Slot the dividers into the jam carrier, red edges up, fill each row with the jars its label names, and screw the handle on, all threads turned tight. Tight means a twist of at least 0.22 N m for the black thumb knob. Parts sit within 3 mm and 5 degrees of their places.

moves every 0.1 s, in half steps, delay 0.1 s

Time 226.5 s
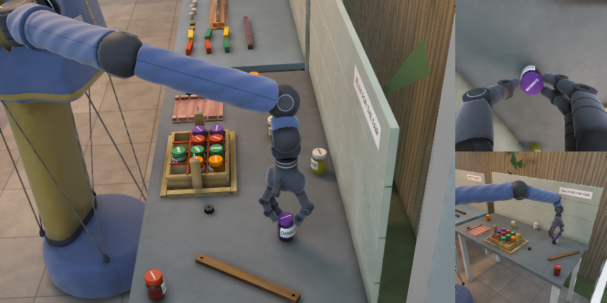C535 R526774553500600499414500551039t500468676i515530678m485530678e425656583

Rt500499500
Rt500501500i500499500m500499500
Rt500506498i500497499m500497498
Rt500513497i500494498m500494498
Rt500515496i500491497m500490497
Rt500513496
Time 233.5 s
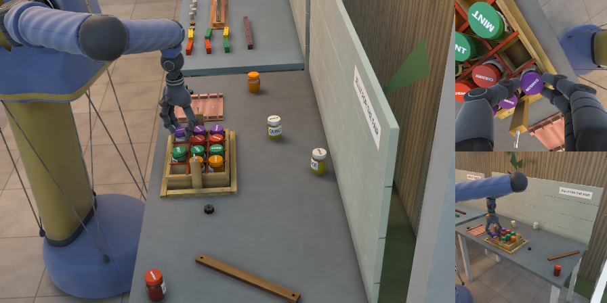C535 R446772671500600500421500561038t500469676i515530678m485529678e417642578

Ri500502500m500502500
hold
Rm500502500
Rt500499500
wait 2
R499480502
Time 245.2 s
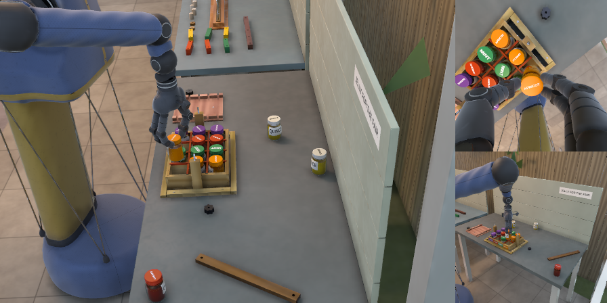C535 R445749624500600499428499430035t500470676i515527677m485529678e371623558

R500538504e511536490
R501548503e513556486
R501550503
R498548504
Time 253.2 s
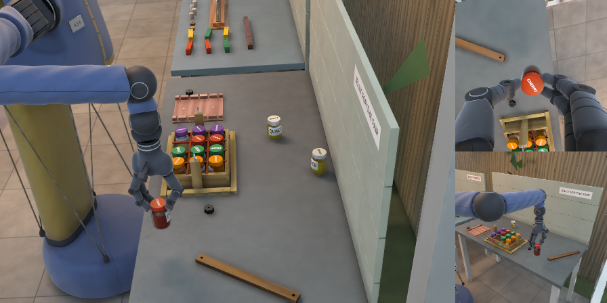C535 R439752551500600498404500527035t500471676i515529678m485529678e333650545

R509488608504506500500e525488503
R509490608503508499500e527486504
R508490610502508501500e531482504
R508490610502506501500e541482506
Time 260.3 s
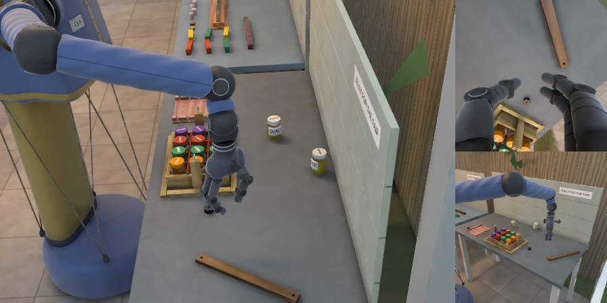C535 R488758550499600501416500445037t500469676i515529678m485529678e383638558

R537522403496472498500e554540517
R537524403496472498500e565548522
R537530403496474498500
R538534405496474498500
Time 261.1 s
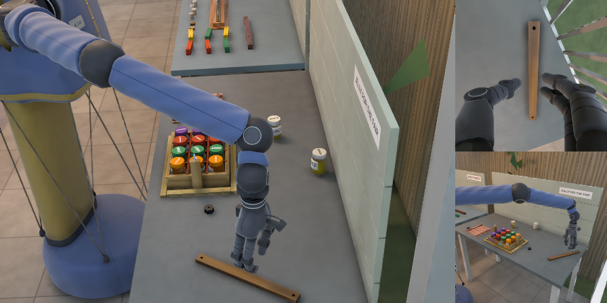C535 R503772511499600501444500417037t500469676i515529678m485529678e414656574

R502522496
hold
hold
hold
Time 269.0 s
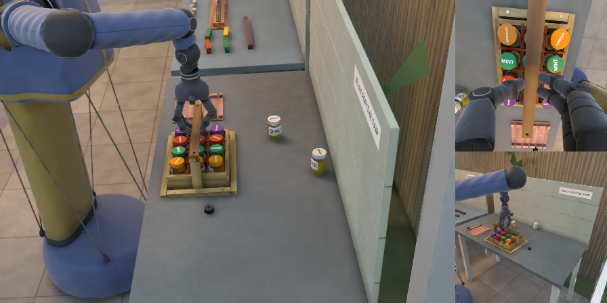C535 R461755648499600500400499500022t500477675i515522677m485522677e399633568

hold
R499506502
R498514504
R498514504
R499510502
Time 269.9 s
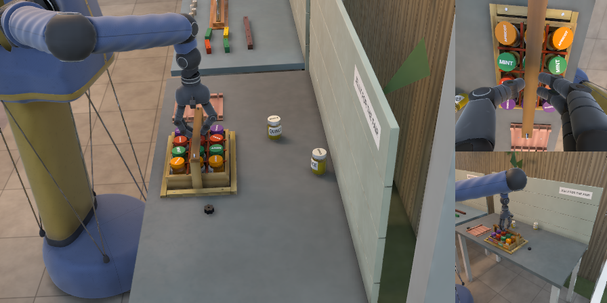C535 R461759648499600500400499500022t500477675i515522677m485522677e400635568

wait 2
Rt500507498i500494499m500493498
Rt500502499i500498499m500498499
Rt500499500i500501500m500501500
Rt500498500i500502500m500502500
Rt500497500i500503500m500503500
Ri500503500m500503500
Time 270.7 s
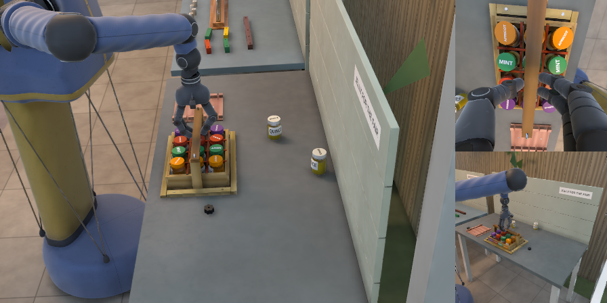C535 R461759648500600500400500500026t500475676i515524677m485523677e400636568

Ri500503500m500503500
Rt500498500i500503500m500503500
Rt500498501m500503501
Rt500498501i500502501
hold
Rt500499500
hold
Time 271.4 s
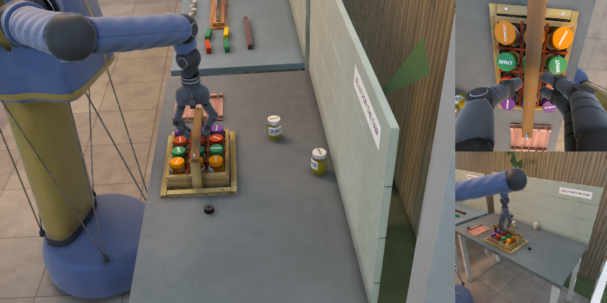C535 R461759648500600500400500500036t500470677i515529678m485528678e400636568

R499496502
R499482502e494488499
R499466502e490474502
R500450491500498500500
R503442475500494500500
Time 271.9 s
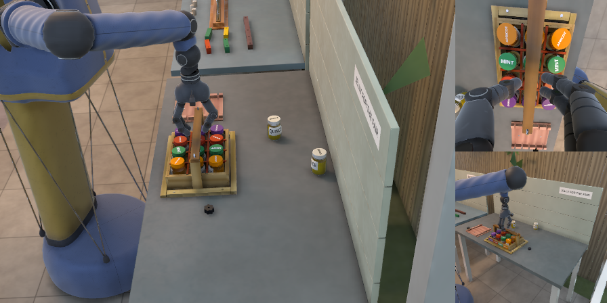C535 R461756648500600500400500500036t500470676i515529678m485528678e399633568

R508450446500490500500
R512464422498490499500
R515482407498490499500e448498475
R516492406500490500500e451504477
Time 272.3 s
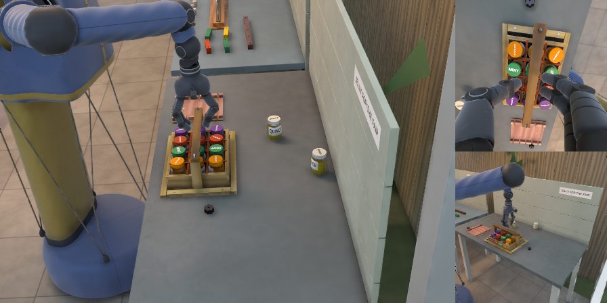C535 R463745636500600500400500494036t500470676i515529678m485528678e389629564

R515502403500490500500e457510480
R514508400498488499500
R515516403496488498500
R515524407496490498500
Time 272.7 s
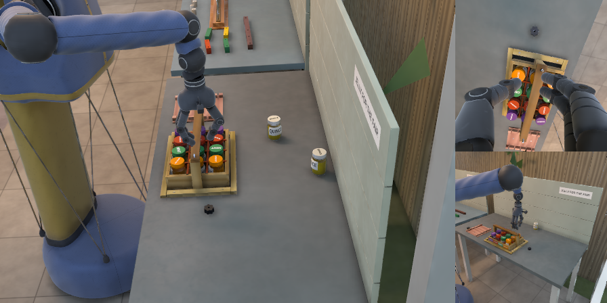C535 R467745614500600501401500485036t500470676i515529678m485528678e379631558

R512540413497490501500
R511554421497488501500e494526490
R509570434498488499500e499528493
R509582449499490497500e503534493
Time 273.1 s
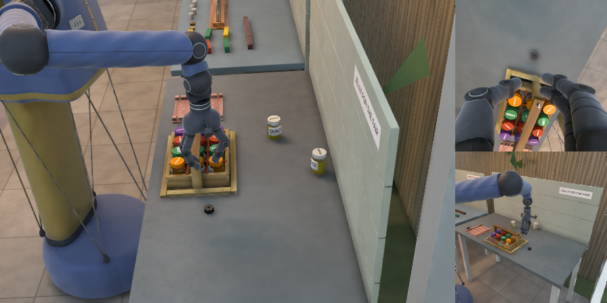C535 R470754595499600500403499476036t500470676i515529678m485528678e375637556

R505592467496490498500
R502592481496490498500
R501578494499492497500e508552493
R498560499499494497500e502554492
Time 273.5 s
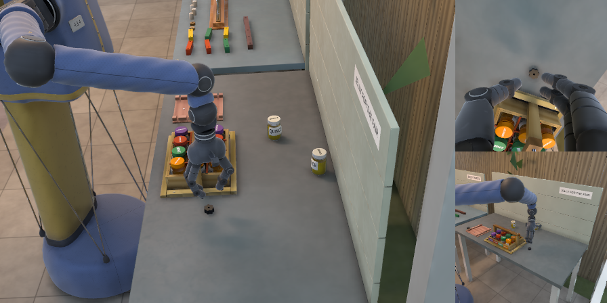C535 R472773586499600499405499469036t500470676i515529678m485528678e378645555

R496538503e500534496
R497518505499498497500e501520498
R500504504e500504500
Re502502501
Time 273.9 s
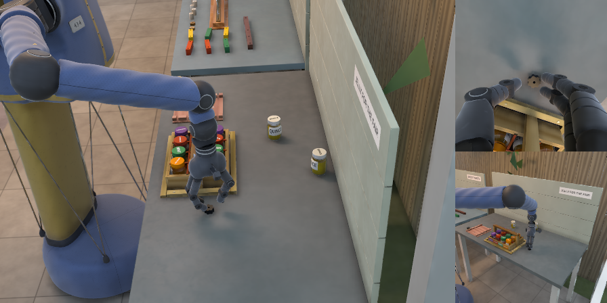C535 R472783585500600499406499466036t500470676i515529678m485528678e378652554

R498498504500500500500
hold
R498500504
R495508506
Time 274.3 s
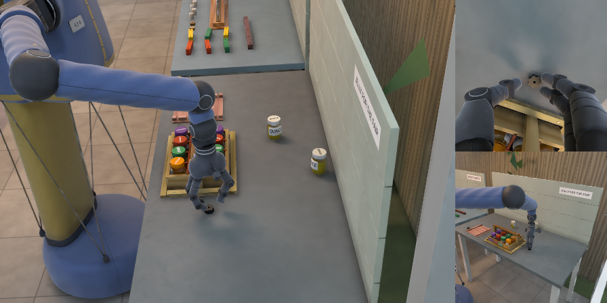C535 R472783585500600499406500466036t500470676i515529678m485528678e378652554

R489516508
R490522506
R494524504t500504500i500495500m500496500
R496522503t500505500i500494500m500495500
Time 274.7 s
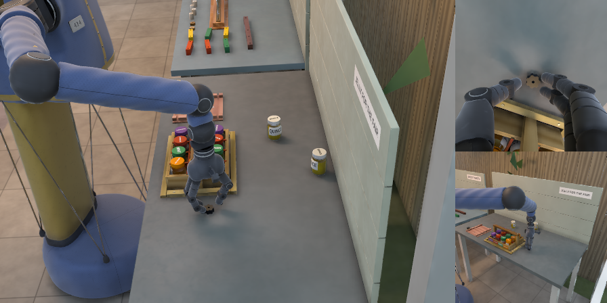C535 R470786586500600499406500466036t500470676i515529678m485528678e378654553

R498514504i500494500m500495500
R498506504t500501500i500498500m500499500
Rt500504499i500496499m500496499
R499502502t500507498i500494498m500494498
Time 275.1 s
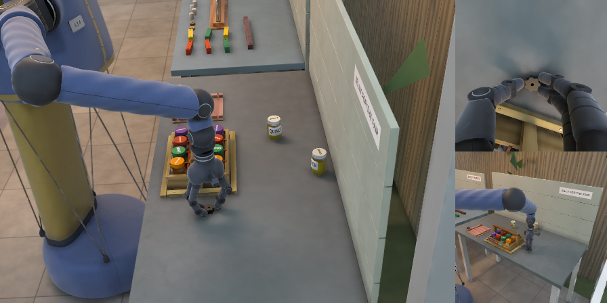C535 R470789586500600499406499466027t500474676i515523678m485524678e379655553

Rt500510497i500491498m500492498
Ri500492498
Rt500509497m500494498
Ri500492498m500494498
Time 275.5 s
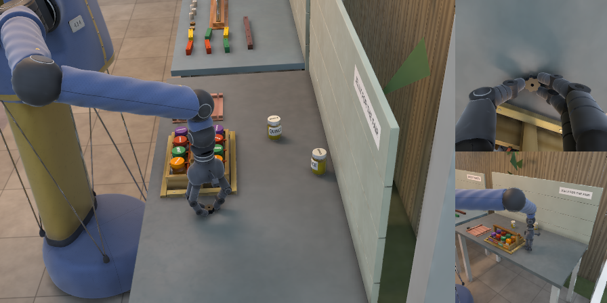C535 R470790586500600499406500466021t500478676i515521677m485521677e379656553

hold
hold
R499486502500496500500
R498468504500490500500
R497444505500480500500t500505498i500495498m500496499
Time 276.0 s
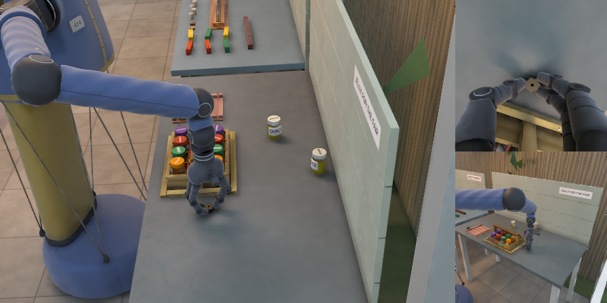C535 R470788586500600499407499464020t500478676i515521678m485521677e379655553

R496428509500474500500e485462499
R494420517500468500500t500506498e484456501
R492420527500466500500e486460502
R487424536500466500500t500508498i500494499m500495499
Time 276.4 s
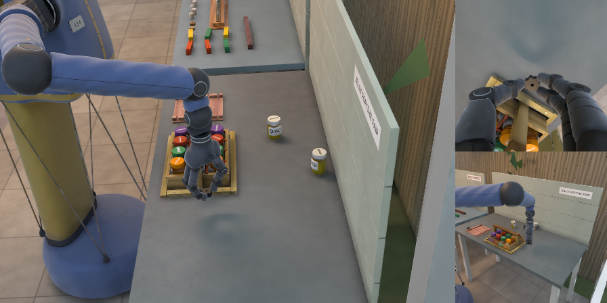C535 R469772589501600499417500445021t500477676i515521677m485521677e375648553

R484428543499466502500i500493498m500494498
R482436553499466502500t500509497m500493498
R482444562501466503500i500492497
R477452567501468503500e506468510
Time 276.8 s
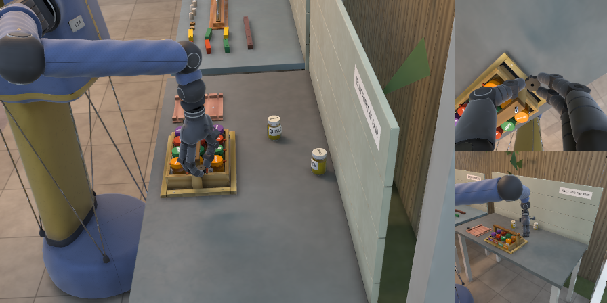C535 R466758599501600499434500425020t500478676i515521678m485521677e372640554

R477458567500470500500
R483474556500474500500
R487490542502480501500
R492502523501488503500t500507497i500493498m500494498
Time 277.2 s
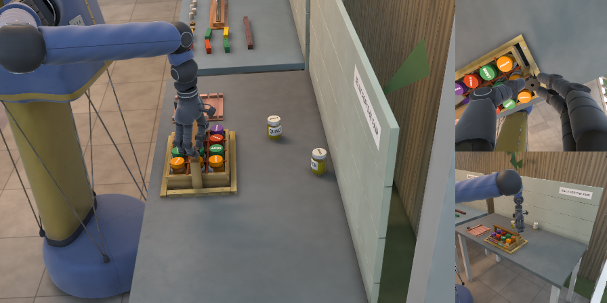C535 R461750611501600499451500413020t500478676i515521678m485521677e373635555

R496506509501494503500t500506499i500495499m500496499
R498504504
Rt500506498
Ri500494498
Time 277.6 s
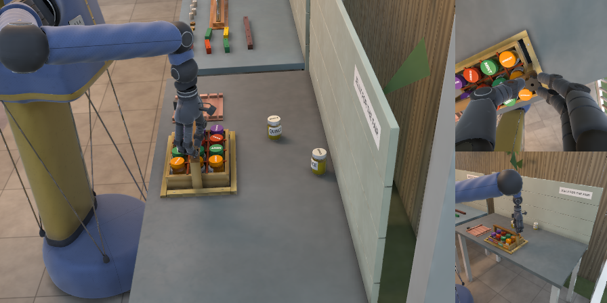C535 R461751613500600500455499411021t500477676i515521678m485521678e375635556

hold
hold
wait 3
R498502504
R498504504
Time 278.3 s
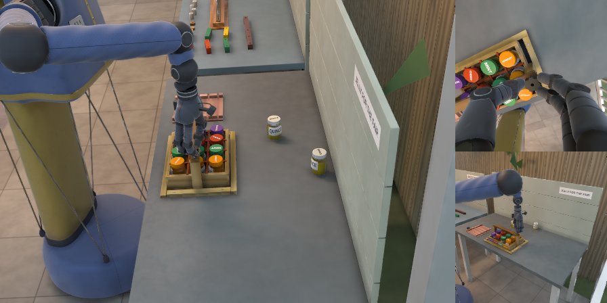C535 R461751613500600500455500411021t500478676i515521678m485521678e375635556

R499506502
R499506502
R498504504
R500502504
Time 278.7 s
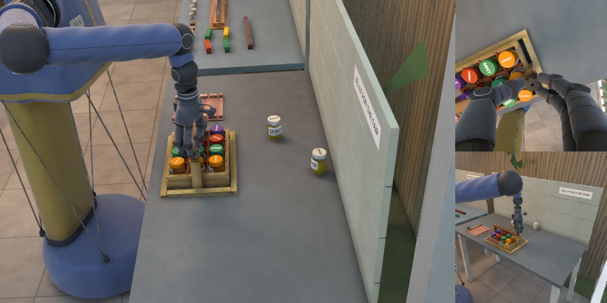C535 R461753613500600500455500411021t500478676i515521678m485521678e375635556

R501504503
R499506502
R499506502
R498506504
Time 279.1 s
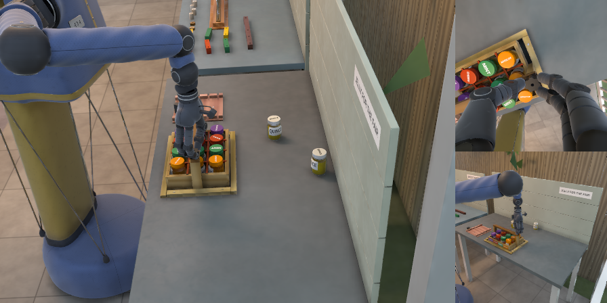C535 R461754613500600500455499411021t500478676i515521678m485521678e375636556

R498506504
hold
Rt500507498i500493498m500494498
Rt500508498m500493498
Rt500509497i500492498m500492498
R501502503501522498500
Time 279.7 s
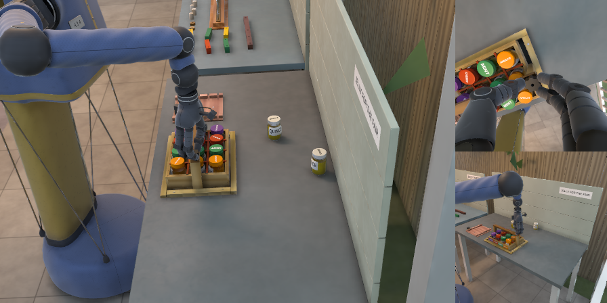C535 R461755613500600499455499411020t500478676i515521678m485521678e376637556

R501502503500560500500e499506497
R500500500500588500500
R502502501500596500500e499510497
R499502502500598500500
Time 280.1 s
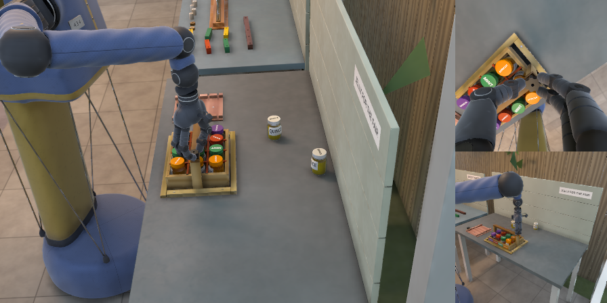C535 R461755613500600499425499434020t500478676i515521678m485521678e376638555

R499500502500598500500e499510497
R500502500500596500500
R499502502500596500500
R499500502500596500500e497510496
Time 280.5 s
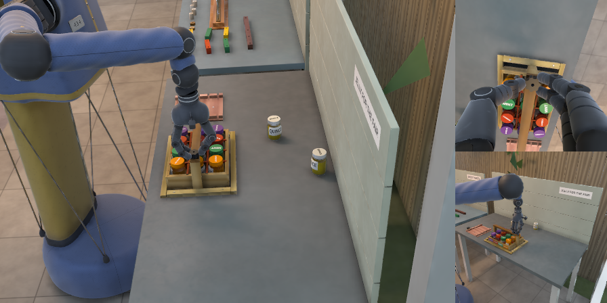C535 R461755612500600500400500502020t500478676i515521678m485521678e375640555

R499502502498598499500
R499502502498598499500e497510496
R497500501500596500500
R496502503500596500500e495512496
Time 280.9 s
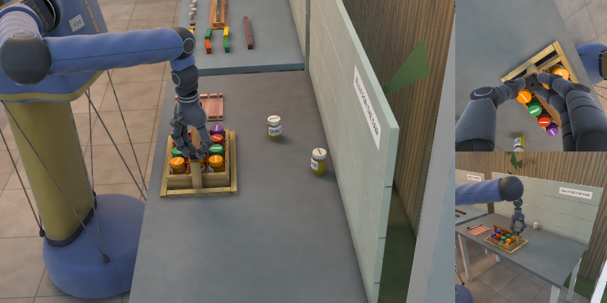C535 R461755612500600499427500568020t500478676i515521678m485521678e375642554

R498502504500598500500
R498500504500598500500e497510496
R498502504500596500500
R498502504500596500500e498506499
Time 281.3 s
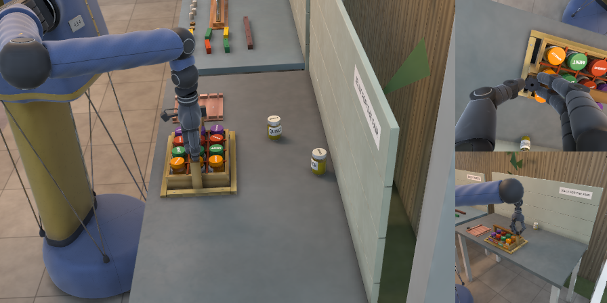C535 R460755612499600500491500600020t500478676i515520678m485520678e374644553

R498502504500596500500
R498502504500596500500
R498502504499598502500e501508498
R498502504499596502500e504496502
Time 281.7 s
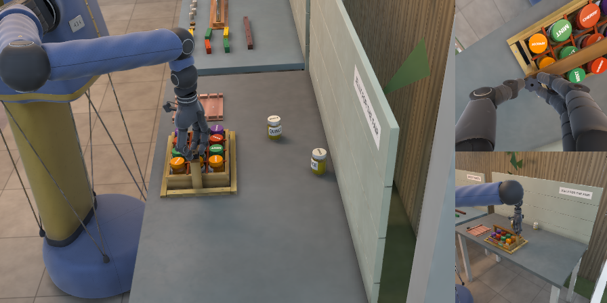C535 R460755612499600500559500581020t500477676i515520678m485520678e374646553

R498502504498594499500e502480505
R498502504498594499500t500505499i500496499m500497499
R498502504500594500500t500501500i500499500m500499500e500500500
R500502504502596501500t500499500i500502500m500501500
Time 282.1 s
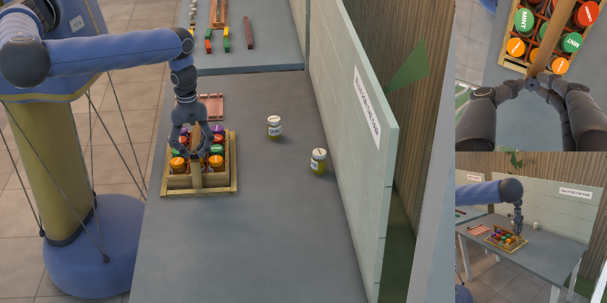C535 R460755612499600499598501522020t500477676i515520678m485520678e374644554

R500502504500598500500t500498500i500503500m500503500
R498502504500590500500t500497500i500504500m500504500e500508500
R498500504500556500500t500497500i500504500m500504500
hold
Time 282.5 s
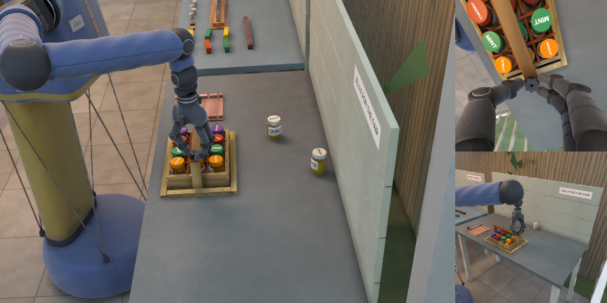C535 R460756613499600500588501453026t500474676i515523678m485523678e374645553

Ri500503500m500502500
Rm500502500
R498498504500494500500
R498498504500460500500
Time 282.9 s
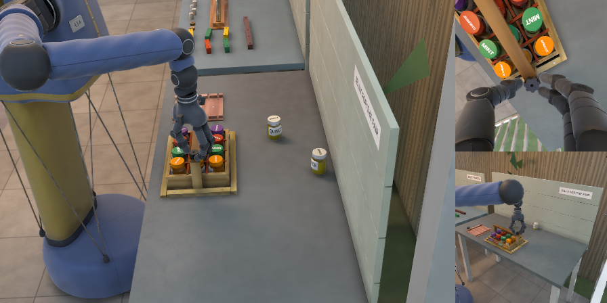C535 R460756613499600500584501445031t500472677i515526678m485526678e374645553

R497498501500424500500
R498500499500408500500e501490503
R498500499498406499500
R499498502498406499500
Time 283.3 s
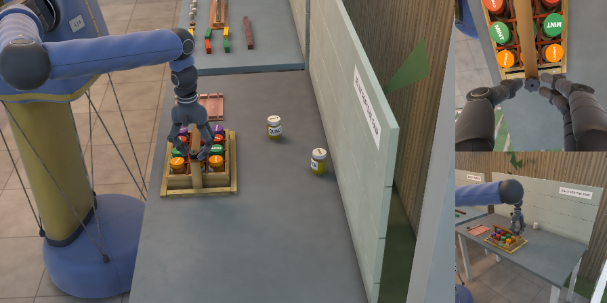C535 R460756613499600500600501490032t500472677i515527678m485527678e374644553

R499496502500406500500e501490503
R500498500500406500500
R500498500500406500500
R500498500500406500500e501490503
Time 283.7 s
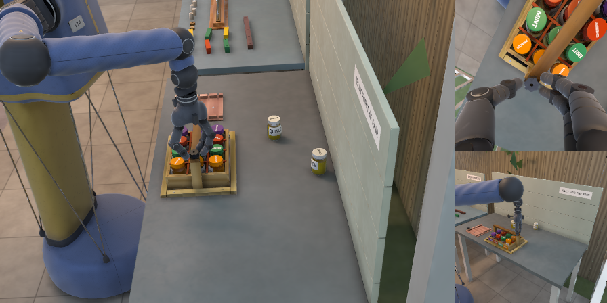C535 R460755612499600499581501558032t500472677i515527678m485527678e374642554

R500498500500404500500
R501498503500404500500
R501500503500406500500e505488504
R501498503500406500500
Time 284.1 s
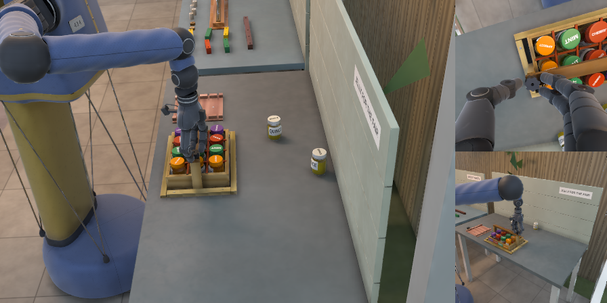C535 R460755612499600500522501598032t500472677i515527678m485527678e375641554

R500498504500406500500
R501500503500406500500e503490504
R501498503499406497500
R500496504499406497500
